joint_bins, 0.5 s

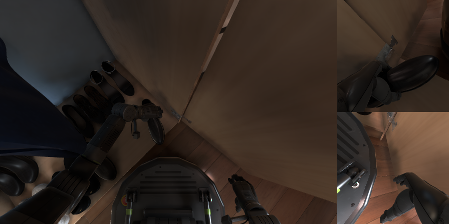R joints -40 10 5 122 0 -35 5, 113 -288 171, -34 -13 -93, 94 1 -34, 96, tips 15 -12 123, 21 104 125, 4 106 125, -13 106 122, -28 102 104. L joints 33 15 -30 80 43 -55 -57, 462 85 108, -2 7 -100, -32 94 7, 53, tips 15 -14 124, 21 -83 125, 4 -82 125, -13 -80 121, -27 -87 110. Torso joints 8. Base. Head 0 46. Camera 311 0 872, 24 0 -97, 0 -100 0

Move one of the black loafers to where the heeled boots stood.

128 128 128 128 128 128 128 255 128 128 128 128 128 128 128 128 128 128 128 128 128 128 128 130 122 136 117 121 138 141 102 128 128 128 128 128 128 128 128 128 128 128 128 128 128 128 128 128 128 128 128 128
